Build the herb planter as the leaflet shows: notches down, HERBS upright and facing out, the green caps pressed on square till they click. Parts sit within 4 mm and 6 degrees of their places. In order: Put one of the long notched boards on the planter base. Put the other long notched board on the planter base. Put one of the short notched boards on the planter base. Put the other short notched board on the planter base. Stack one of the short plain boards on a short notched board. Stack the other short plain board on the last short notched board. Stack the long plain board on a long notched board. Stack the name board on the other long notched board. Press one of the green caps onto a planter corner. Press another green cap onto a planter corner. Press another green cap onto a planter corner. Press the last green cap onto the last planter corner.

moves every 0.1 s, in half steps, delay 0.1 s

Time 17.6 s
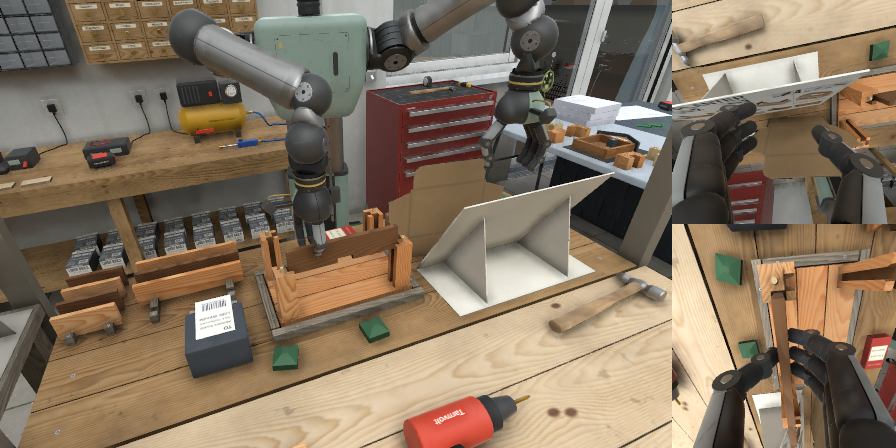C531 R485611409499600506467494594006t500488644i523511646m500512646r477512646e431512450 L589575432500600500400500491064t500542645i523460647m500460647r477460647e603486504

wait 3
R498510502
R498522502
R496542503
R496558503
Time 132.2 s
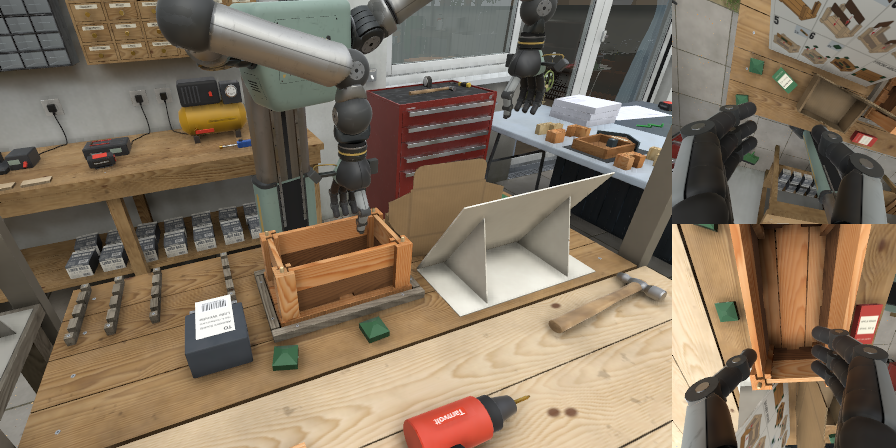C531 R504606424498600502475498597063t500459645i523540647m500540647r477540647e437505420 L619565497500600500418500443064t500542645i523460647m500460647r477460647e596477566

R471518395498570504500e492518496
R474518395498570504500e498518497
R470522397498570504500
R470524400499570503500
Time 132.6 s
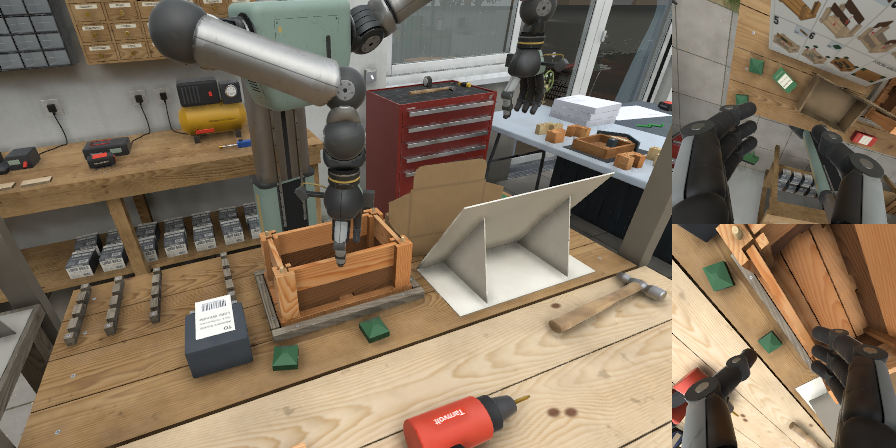C531 R498611401496600502528499596063t500459645i523540647m500540647r477540647e436509419 L619565497500600500418500443064t500542645i523460647m500460647r477460647e596476566

R466528405501568504500
R460532411501568504500
R453540421499570503500
R446548433501568502500
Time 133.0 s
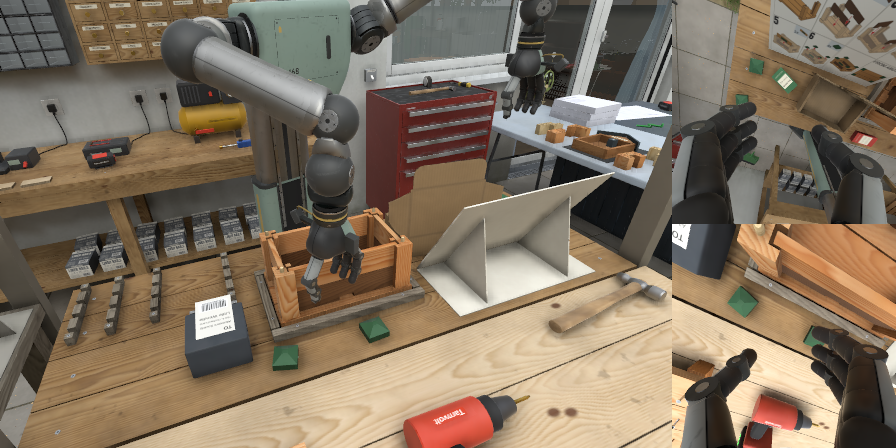C531 R490618381495600506573499569063t500459645i523540647m500540647r477540647e439518419 L619565497500600500418500443064t500542645i523460647m500460647r477460647e596476566

R436556444502568503500
R430560455502568503500
R434556472501560502500
R437550481501552502500
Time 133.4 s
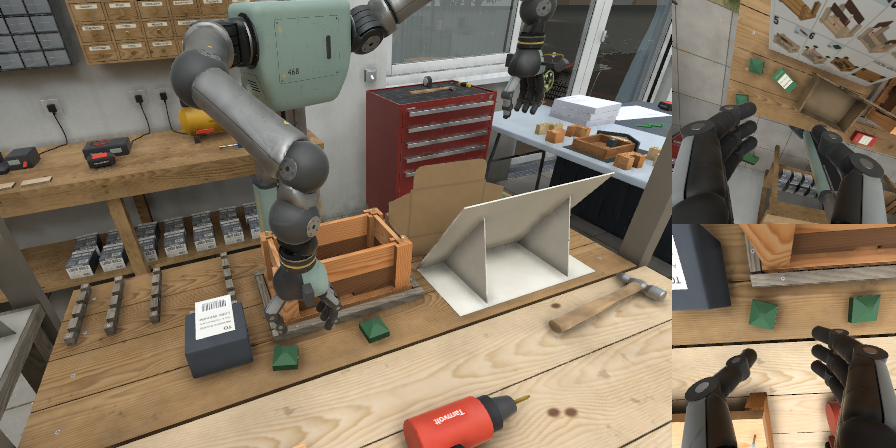C531 R476630371497599511597500526063t500459645i523540647m500540647r477540647e438529419 L619565497500600500418500443064t500542645i523460647m500460647r477460647e596476567

R451540492500538500500
R466528499500526500500
R477516501500514500500
R488508503500506500500
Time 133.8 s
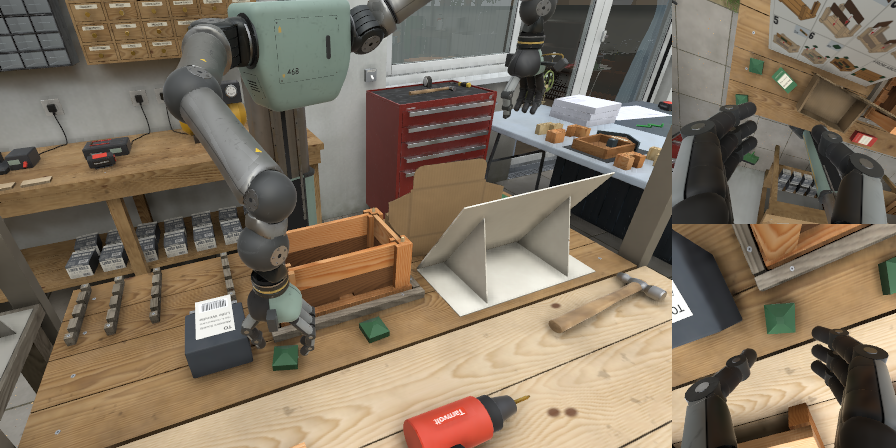C531 R468636369499599512600500504063t500459645i523540647m500540647r477540647e434534419 L619565497500600500418500443064t500542645i523460647m500460647r477460647e596476567

R495502503500502500500
hold
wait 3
R501500504
R502500506
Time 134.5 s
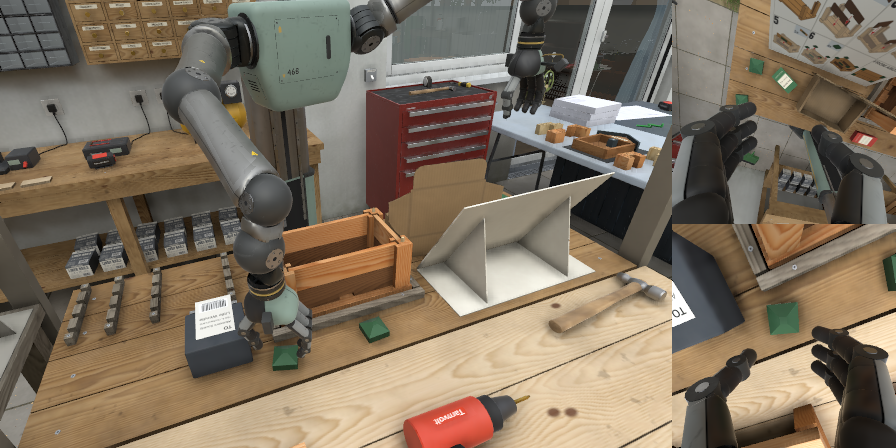C531 R467636369499599512600501503063t500459645i523540647m500540647r477540647e434534419 L619565497500600500418500443064t500542645i523460647m500460647r477460647e596476566

hold
hold
hold
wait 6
R497510507
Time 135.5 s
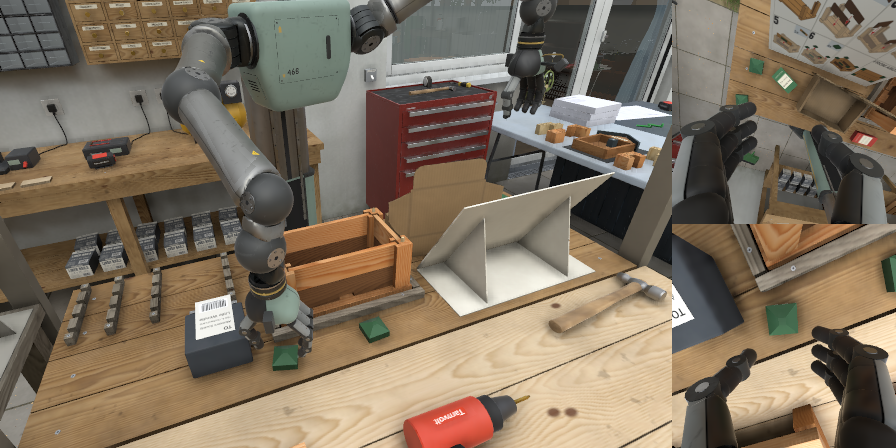C531 R468636370499599512600501503063t500459645i523540647m500540647r477540647e434534419 L619565497500600500418500443064t500542645i523460647m500460647r477460647e596476566

R497522509
R496536512
R496544512499498498500
R498540511
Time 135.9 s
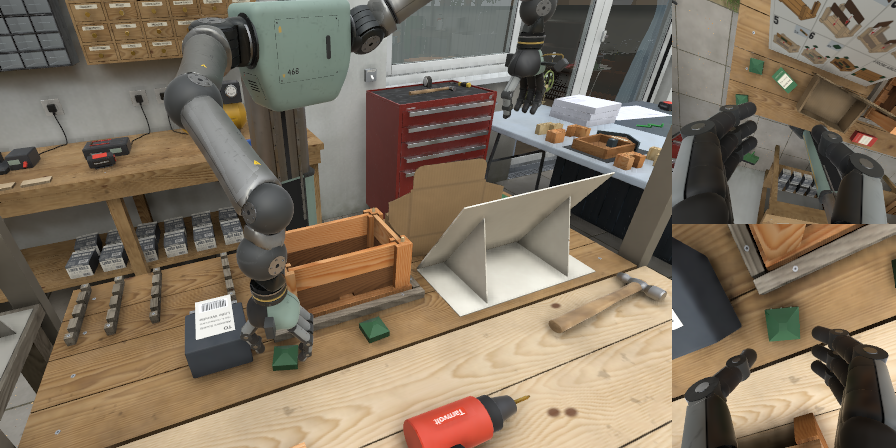C531 R467643371499599512600500504063t500459645i523540647m500540647r477540647e434538420 L619565497500600500418500443064t500542645i523460647m500460647r477460647e596476566

R497532509
R498528508
R498528511
R499526510
